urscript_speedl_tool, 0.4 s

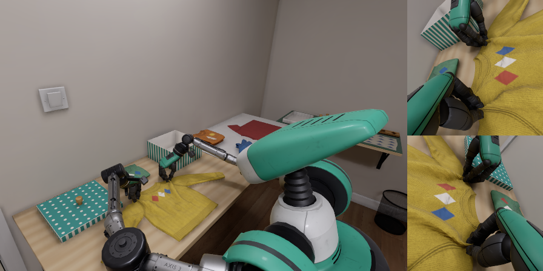R -146 632 878, -2 100 0, -91 -2 -41, 0, tips 15 38 124, 21 51 126, 5 50 126, -12 47 122, -27 49 110. L -260 632 733, -1 100 1, -17 1 -99, 0, tips 15 -39 125, 21 -51 126, 5 -50 125, -12 -47 122, -27 -49 110. Base. Camera 648, 2 41 91, 100 -5 0

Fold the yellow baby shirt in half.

speedl(in_tool([0.003, -0.002, -0.034, 0.02, -0.02, 0.02]), a=5) # right
rq_move(255) # right
set_thumb([0.000, 0.000, 0.000]) # right
set_index([0.000, 0.000, 0.000]) # right
set_middle([0.000, 0.000, 0.000]) # right
set_ring([0.000, 0.000, 0.000]) # right
set_little([0.000, 0.000, 0.000]) # right
speedl(in_tool([0.002, 0.000, -0.037, 0.01, -0.01, 0.02]), a=5) # left
rq_move(255) # left
set_thumb([0.001, -0.003, 0.001]) # left
set_index([0.000, 0.003, -0.001]) # left
set_middle([0.000, 0.000, 0.000]) # left
set_ring([0.000, 0.000, 0.000]) # left
set_little([0.000, 0.000, 0.000]) # left
set_base([0.000, 0.000, 0.000])
